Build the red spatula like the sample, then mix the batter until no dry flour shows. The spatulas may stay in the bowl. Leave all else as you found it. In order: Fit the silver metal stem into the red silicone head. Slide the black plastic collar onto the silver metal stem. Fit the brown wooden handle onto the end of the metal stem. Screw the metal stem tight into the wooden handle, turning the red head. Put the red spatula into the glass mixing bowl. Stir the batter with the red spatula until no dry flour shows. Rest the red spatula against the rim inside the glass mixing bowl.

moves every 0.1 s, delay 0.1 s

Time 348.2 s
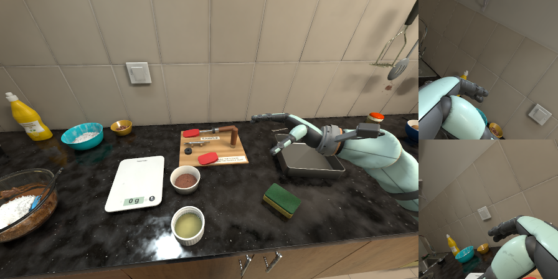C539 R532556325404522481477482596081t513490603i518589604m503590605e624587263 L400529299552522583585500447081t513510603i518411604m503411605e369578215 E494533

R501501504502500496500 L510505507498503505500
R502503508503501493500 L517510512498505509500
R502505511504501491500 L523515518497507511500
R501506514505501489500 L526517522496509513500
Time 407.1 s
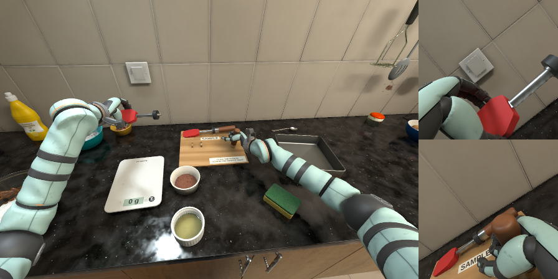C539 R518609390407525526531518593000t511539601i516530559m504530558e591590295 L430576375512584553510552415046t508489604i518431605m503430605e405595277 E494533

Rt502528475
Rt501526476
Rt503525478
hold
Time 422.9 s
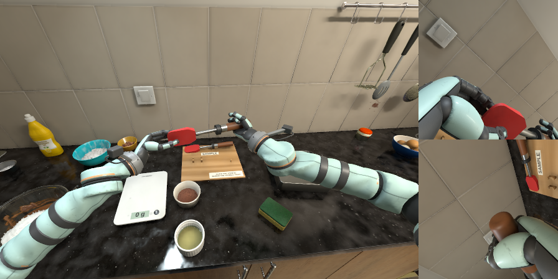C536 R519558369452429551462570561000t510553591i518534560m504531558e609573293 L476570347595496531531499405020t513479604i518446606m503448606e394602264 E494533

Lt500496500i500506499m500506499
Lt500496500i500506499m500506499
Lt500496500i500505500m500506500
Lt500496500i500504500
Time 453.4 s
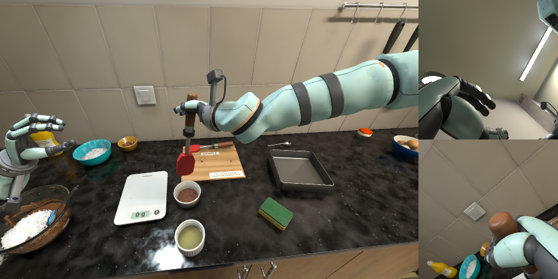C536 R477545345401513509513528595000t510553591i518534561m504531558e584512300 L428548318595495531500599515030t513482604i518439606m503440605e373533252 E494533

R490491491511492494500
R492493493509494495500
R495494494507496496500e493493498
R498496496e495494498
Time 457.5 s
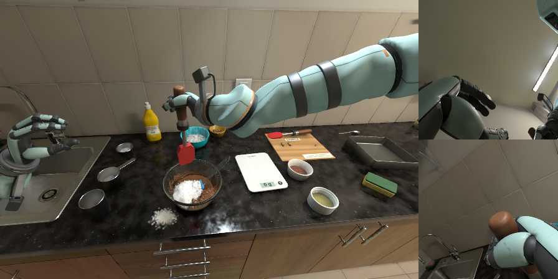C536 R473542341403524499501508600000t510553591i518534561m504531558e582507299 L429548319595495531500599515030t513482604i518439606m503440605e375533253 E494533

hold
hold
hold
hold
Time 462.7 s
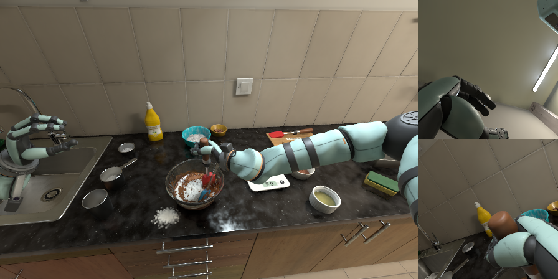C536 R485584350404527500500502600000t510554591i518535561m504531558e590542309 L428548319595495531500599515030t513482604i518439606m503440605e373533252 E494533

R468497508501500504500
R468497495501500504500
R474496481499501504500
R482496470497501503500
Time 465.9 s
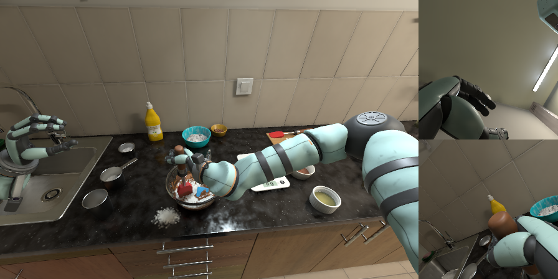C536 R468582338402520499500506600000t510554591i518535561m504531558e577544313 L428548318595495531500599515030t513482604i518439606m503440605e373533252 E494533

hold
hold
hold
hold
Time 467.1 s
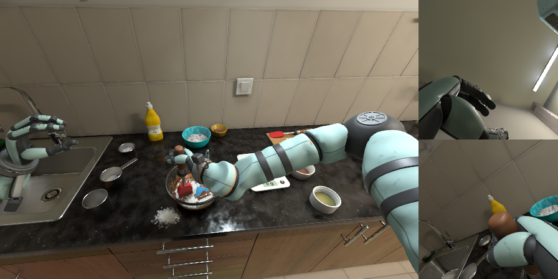C536 R468582338402520499500506600000t510554591i518535561m504531558e577544313 L428548318595495531500599515030t513482604i518439606m503440605e373533252 E494533

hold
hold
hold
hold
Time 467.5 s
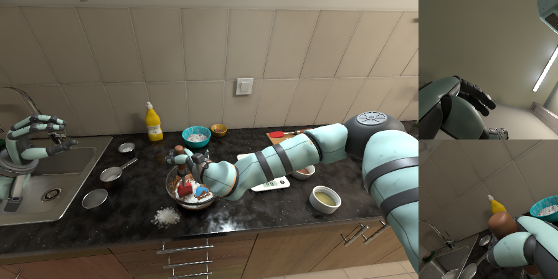C536 R468582338402520499500506600000t510554591i518535561m504531558e577544313 L428548318595495531500599515030t513482604i518439606m503440605e373533252 E494533

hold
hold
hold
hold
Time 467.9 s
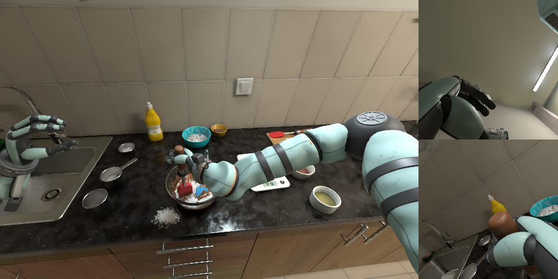C536 R468582338402520499500506600000t510554591i518535561m504531558e577544313 L428548318595495531500599515030t513482604i518439606m503440605e373533252 E494533

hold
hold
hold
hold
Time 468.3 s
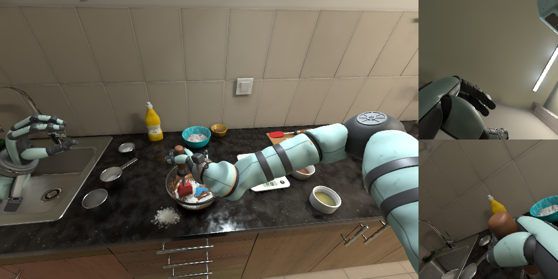C536 R468582338402520499500506600000t510554591i518535561m504531558e577544313 L428548318595495531500599515030t513482604i518439606m503440605e373533252 E494533

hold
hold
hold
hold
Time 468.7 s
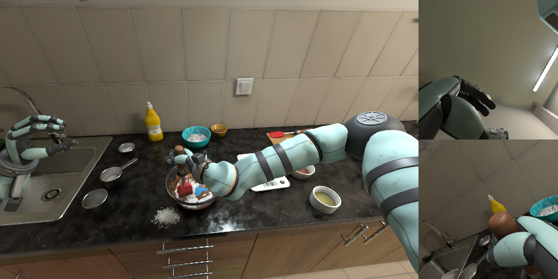C536 R468582338402520499500506600000t510554591i518535561m504531558e577544313 L428548318595495531500599515030t513482604i518439606m503440605e373533252 E494533

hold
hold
R503498496501500503500
R506497493502499505500
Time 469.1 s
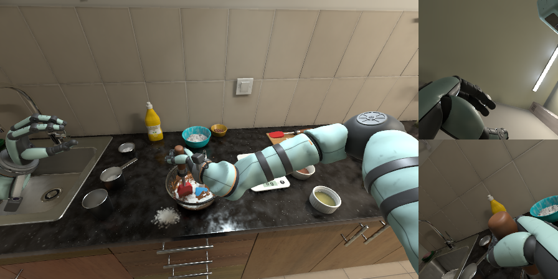C536 R468582338402520499500506600000t510554591i518535561m504531558e577544313 L428548318595495531500599515030t513482604i518439606m503440605e373533252 E494533

R513496486
R521497479499500499500
R529499481498501497500
R533500489499500496500
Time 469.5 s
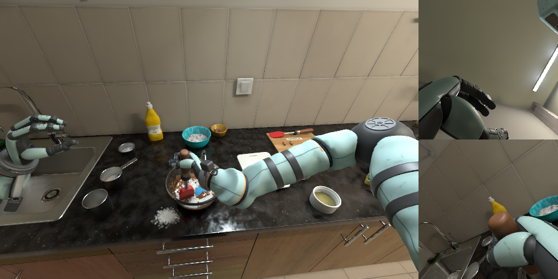C536 R474582332401516499500505600000t510554591i518535561m504531558e583546312 L428548318595495531500599515030t513482604i518439606m503440605e373533252 E494533

R533500503501500495500
R529500517502500496500
R519500528503500497500
R509500535504500498500
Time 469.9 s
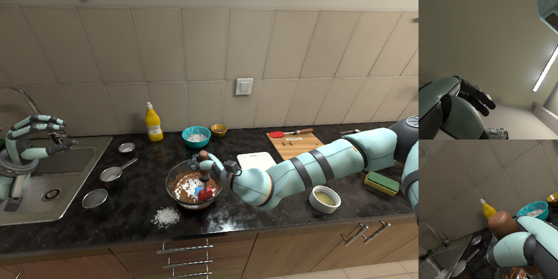C536 R487582334402522500501504600000t510554591i518535561m504531558e594542307 L428548319595495531500599515030t513482604i518439606m503440605e373533252 E494533

R498499536504499500500
R489499534504499501500
R482498529504500502500
R475498523503500503500
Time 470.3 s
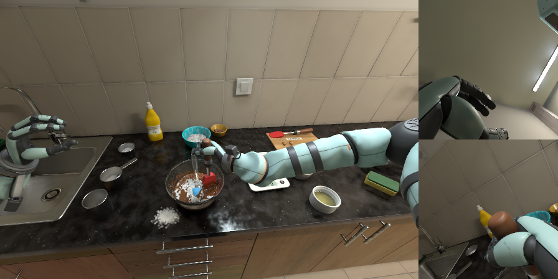C536 R487583349403523499499499600000t510554591i518535561m504531558e593545308 L428548319595495531500599514030t513482604i518439606m503440605e373533252 E494533

R469497513502500504500
R467497502500501505500
R470496487499501505500
R477496474498500503500
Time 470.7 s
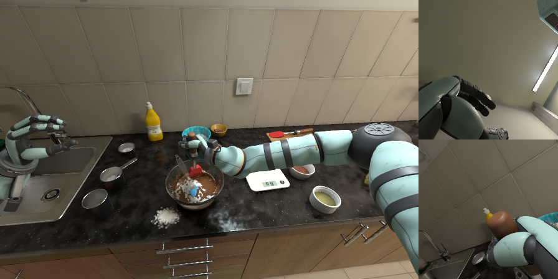C536 R474583356401517499499497600000t510554591i518535561m504531558e581550313 L428548318595495531500599515030t513482604i518439606m503440605e373533252 E494533

R488496466497500502500
R498497462497500501500
R509497463496500499500
R517498465496500498500
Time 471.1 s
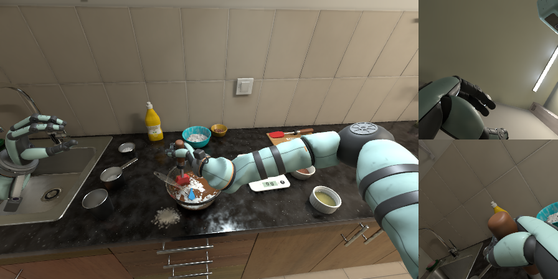C536 R467582343401514499499501600000t510554591i518535561m504531558e578550314 L429548318595495531500599515030t513482604i518439606m503440605e373533252 E494533

R524498470497500497500
R529499477498500496500
R534500490499500496500
R535500503500500495500
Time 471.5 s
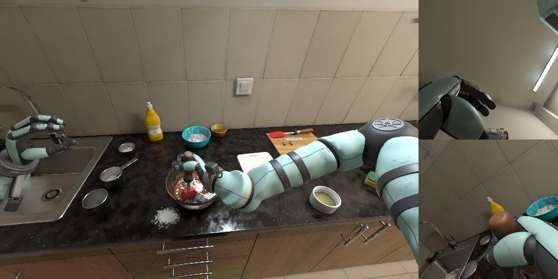C536 R477582330402518499500505600000t510554591i518535561m504532558e586546311 L428548318595495531500599515030t513482604i518439606m503440605e373533252 E494533

R529500516502500496500
R520500527503499497500
R508500534504499498500
R498499536504500500500
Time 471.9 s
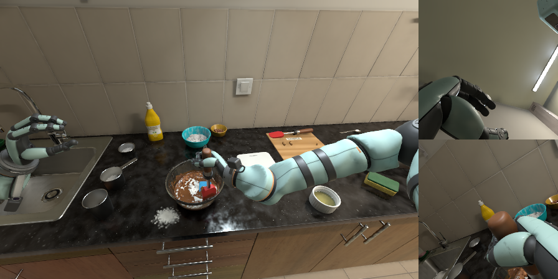C536 R488583337403523499500503600000t510554591i518535561m504531558e596543306 L428548319595495531500599515030t513482604i518439606m503440605e373533252 E494533

R489499534504500501500
R483498530504500502500
R475497524503500503500
R470498515502500504500
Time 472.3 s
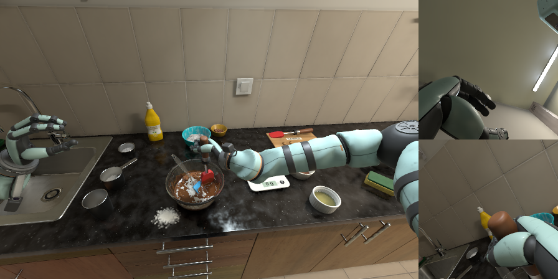C536 R484583352402521500499498600000t510554591i518535561m504531558e591547309 L428548318595495531500599514030t513482604i518439606m503440605e373533252 E494533

R467497501501500504500
R468496488499500504500
R477495475498500504500
R487496466497501502500
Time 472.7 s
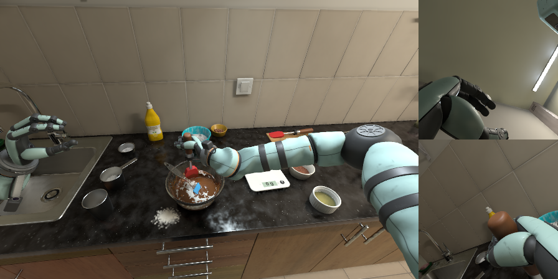C536 R470582354401516499499498600000t510554591i518535561m504531558e579551313 L428548318595495531500599514030t513482604i518439606m503440605e373533252 E494533

R498497462496501501500
R508497462496500500500
R517498466497500498500
R524499470497500497500
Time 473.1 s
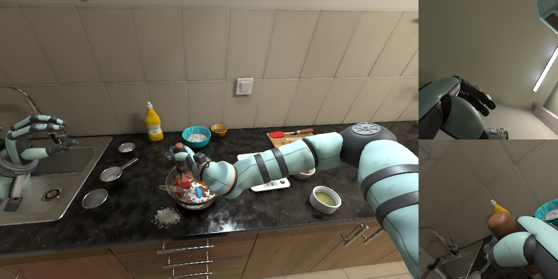C536 R468582341401514500500502600000t510554591i518535561m504531558e579550313 L429548318595495531500599515030t513482604i518439606m503440605e373533252 E494533

R530499478498499496500
R534499487499499495500
R534500502500500495500
R530500516502500496500
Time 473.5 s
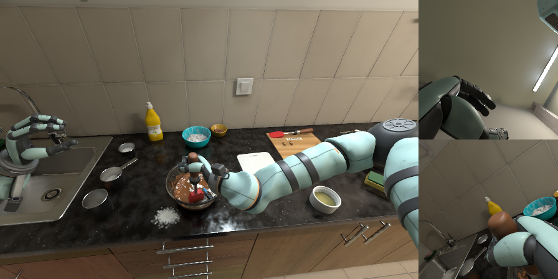C536 R480582330402519499500506600000t510554591i518535561m504531558e589545309 L428548318595495531500599515030t513482604i518439606m503440605e373533252 E494533

R520500526503500497500
R510500530503500498500
R504499524503500499500
R501499515
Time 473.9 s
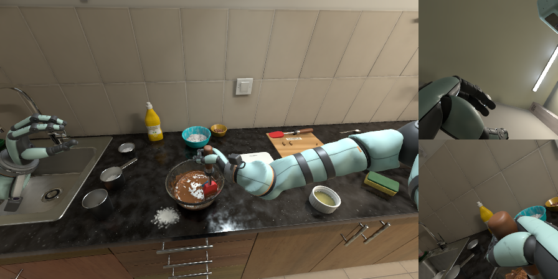C536 R489583340403523500500502600000t510554591i518535561m504531558e596543306 L428548319595495531500599515030t513482604i518439606m503440605e373533252 E494533

R500498506
R501498500
hold
hold
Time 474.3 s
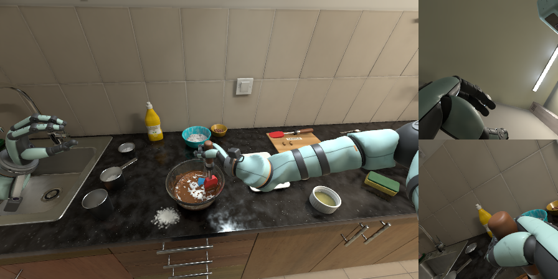C536 R489583344403523500500501600000t510554591i518535561m504531558e596544306 L428548318595495531500599515030t513482604i518439606m503440605e373533252 E494533

hold
hold
hold
hold
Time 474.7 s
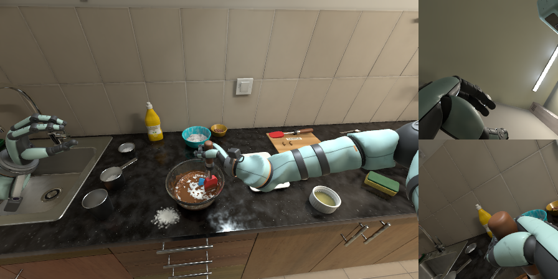C536 R489583344403523500500501600000t510554591i518535561m504531558e596544306 L428548318595495531500599515030t513482604i518439606m503440605e373533252 E494533

hold
hold
hold
hold
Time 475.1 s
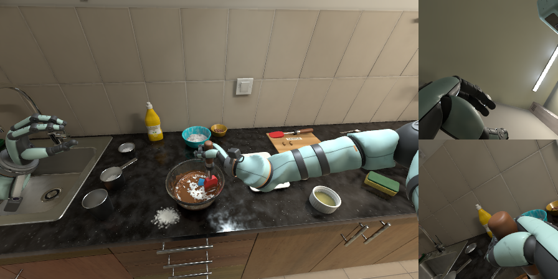C536 R489583344403523500500501600000t510554591i518535561m504531558e596544306 L428548318595495531500599515030t513482604i518439606m503440605e373533252 E494533

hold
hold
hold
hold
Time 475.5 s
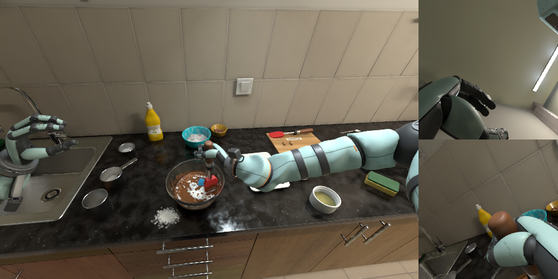C536 R489583344403523500500501600000t510554591i518535561m504531558e596544306 L428548318595495531500599515030t513482604i518439606m503440605e373533252 E494533

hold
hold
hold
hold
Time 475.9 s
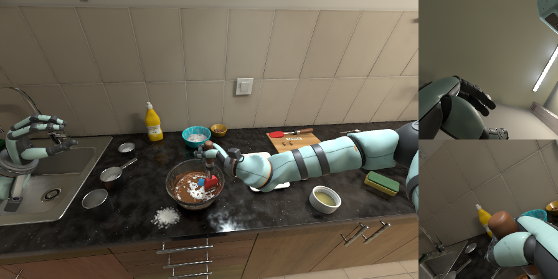C536 R489583344403523500500501600000t510554591i518535561m504531558e596544306 L428548318595495531500599515030t513482604i518439606m503440605e373533252 E494533

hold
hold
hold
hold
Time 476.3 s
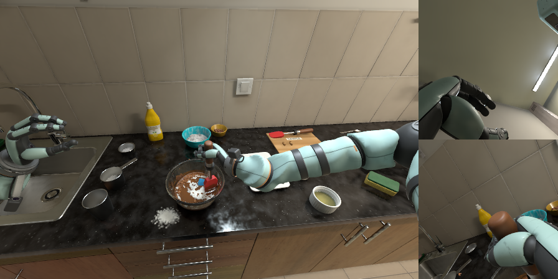C536 R489583344403523500500501600000t510554591i518535561m504531558e596544306 L428548318595495531500599515030t513482604i518439606m503440605e373533252 E494533

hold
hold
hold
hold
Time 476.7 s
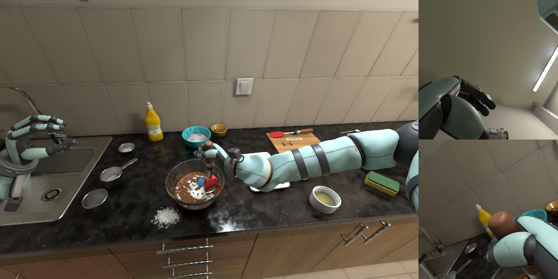C536 R489583344403523500500501600000t510554591i518535561m504531558e596544306 L428548318595495531500599515030t513482604i518439606m503440605e373533252 E494533

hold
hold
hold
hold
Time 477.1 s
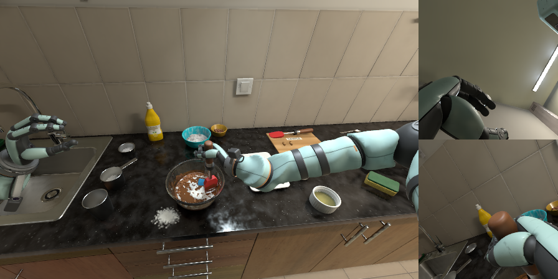C536 R489583344403523500500501600000t510554591i518535561m504531558e596544306 L428548318595495531500599515030t513482604i518439606m503440605e373533252 E494533

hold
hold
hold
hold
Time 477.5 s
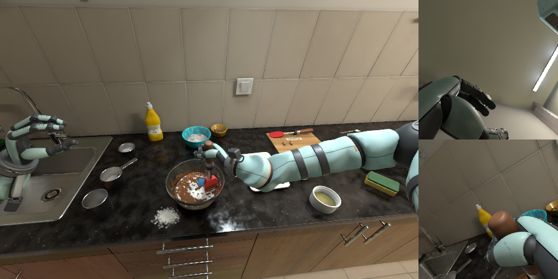C536 R489583344403523500500501600000t510554591i518535561m504531558e596544306 L428548318595495531500599515030t513482604i518439606m503440605e373533252 E494533

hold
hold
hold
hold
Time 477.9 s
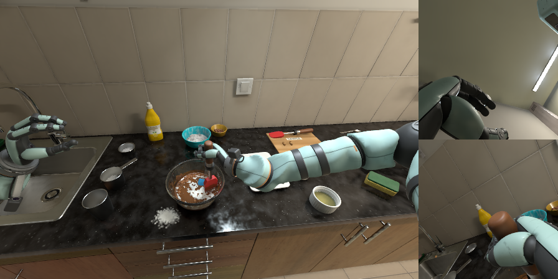C536 R489583344403523500500501600000t510554591i518535561m504531558e596544306 L428548318595495531500599515030t513482604i518439606m503440605e373533252 E494533

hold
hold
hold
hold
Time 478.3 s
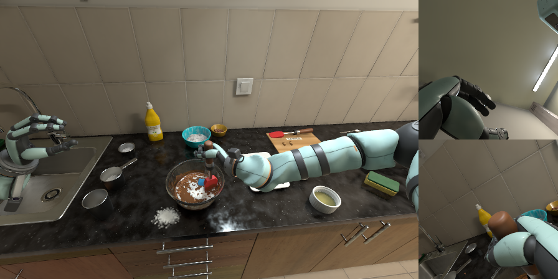C536 R489583344403523500500501600000t510554591i518535561m504531558e596544306 L428548318595495531500599515030t513482604i518439606m503440605e373533252 E494533

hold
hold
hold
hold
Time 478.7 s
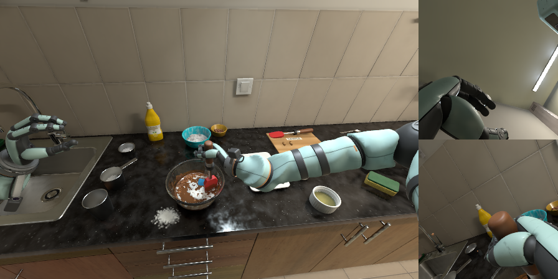C536 R489583344403523500500501600000t510554591i518535561m504531558e596544306 L428548318595495531500599515030t513482604i518439606m503440605e373533252 E494533

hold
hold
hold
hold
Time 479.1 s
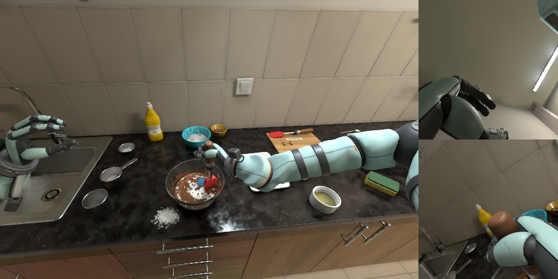C536 R489583344403523500500501600000t510554591i518535561m504531558e596544306 L428548318595495531500599515030t513482604i518439606m503440605e373533252 E494533

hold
R498499504502500500500
R494500509503499501500
R487502516503499502500
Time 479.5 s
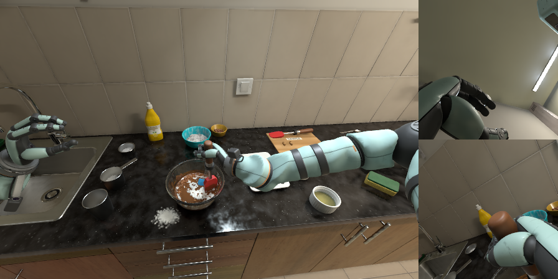C536 R488583345403523500500500600000t510554591i518535561m504531558e595545307 L428548318595495531500599515030t513482604i518439606m503440605e373533252 E494533

R480502520503500503500
R474501515502500503500
R470500505501500504500
R474499490499500504500
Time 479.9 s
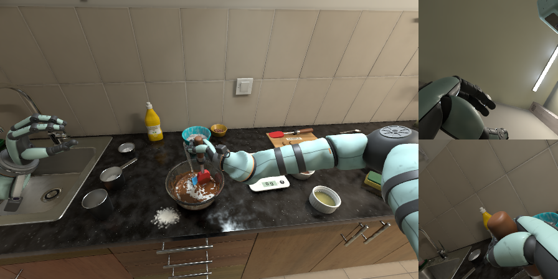C536 R480584353402519500499497600000t510554591i518536561m504531558e587550311 L428548318595495531500599514030t513482604i518439606m503440605e373533252 E494533

R482498477498500503500e488509504
R494497471498500501500
R505498470497500500500
R514498473497500499500
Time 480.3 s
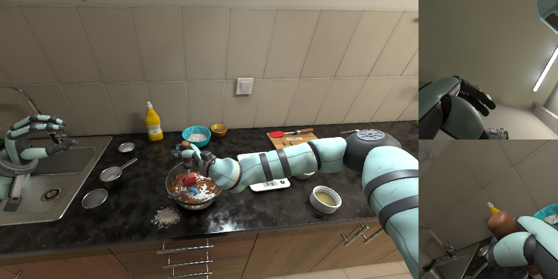C536 R472584345401515499499499600000t510554591i518536561m504531558e582553312 L428548318595495531500599515030t513482604i518439606m503440605e373533252 E494533

R520498479498500498500
R523499491500500497500
R523500504501500497500
R516500516501500497500
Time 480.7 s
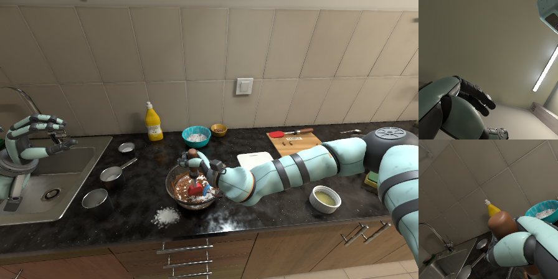C536 R477584337402517499500502600000t510554591i518536561m504531558e589551310 L428548318595495531500599515030t513482604i518439606m503440605e373533252 E494533

R505499524502500498500
R494498525503500500500
R486498521503500502500
R480498510501500503500
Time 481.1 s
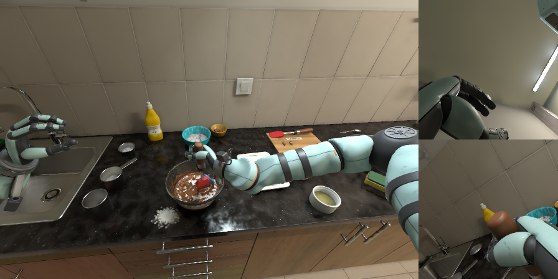C536 R481585346402520500500499600000t510554591i518536561m504531558e589550310 L428548318595495531500599515030t513482604i518439606m503440605e373533252 E494533

R477497498500500503500
R483497484499500502500
R492497473498500501500
R502496468498500500500
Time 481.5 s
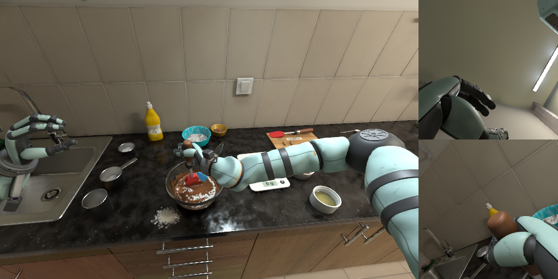C536 R472584346401516499499499600000t510554591i518536561m504531558e582553312 L428548318595495531500599514030t513482604i518439606m503440605e373533251 E494533

R509496468497500499500
R519496472497500498500
R527496478498500497500
R532495492499500496500
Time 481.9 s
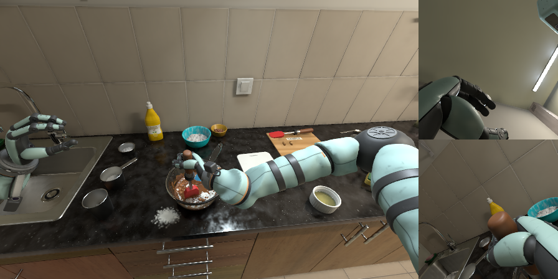C536 R476583334401517499500503600000t510554591i518536561m504531558e586551311 L428548318595495531500599515030t513482604i518439606m503440605e373533252 E494533

R533495506501500496500
R525496520502500497500
R514498531503500498500
R502499536504499499500
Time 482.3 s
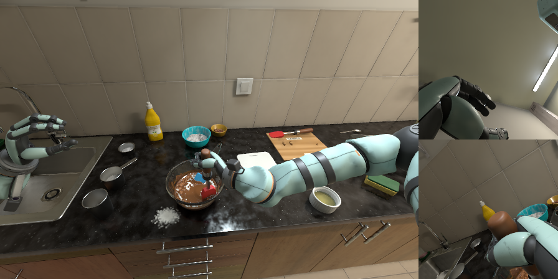C536 R488582336402522500500503600000t510554591i518536561m504531558e596546306 L428548318595495531500599515030t513482604i518439606m503440605e373533252 E494533

R493499535504499500500
R485498532504500501500
R478498528504500502500
R471497519503500503500
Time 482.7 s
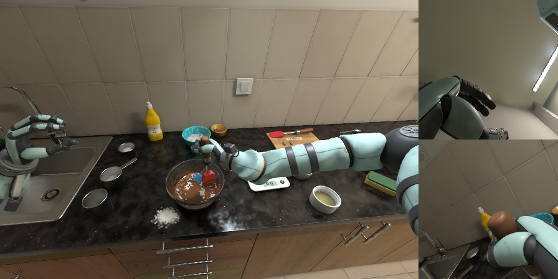C536 R485582351402521500499497600000t510554591i518536561m504531558e593549308 L428548318595495531500599514030t513482604i518439606m503440605e373533252 E494533

R467497509502500504500
R468497494500500505500
R472497480498501504500
R481496470497501503500
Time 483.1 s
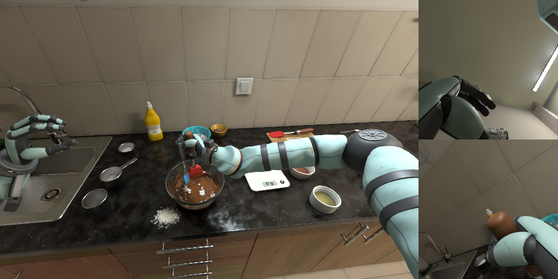C536 R472582356401516499498496600000t510554591i518536561m504531558e581554313 L428548318595495531500599514030t513482604i518439606m503440605e373533252 E494533

R491496464497500502500
R502497462497500500500
R511497463496500499500
R519498466496500498500
